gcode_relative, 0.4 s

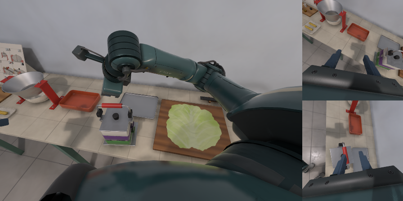R 452 -67 336, 58 19 -79, 76 -46 45, 38. L 493 276 311, 66 -26 -71, -38 -93 -1, 68. Base. Head -29 47. Camera 99 -39 613, 60 -33 -73, -48 -87 0

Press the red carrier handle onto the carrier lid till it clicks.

M2
